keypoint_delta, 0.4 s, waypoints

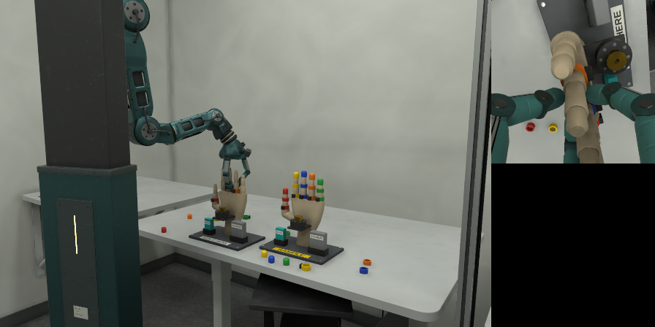R -47 268 1409, -1 100 -2, -99 -1 -10, 25, tips 0 -18 150, 20 12 152, -19 11 151. Base. Camera 459, 0 14 99, 100 0 0

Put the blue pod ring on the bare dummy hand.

R500510499485500499514501502t500501500i494496498m506497497 B500500500
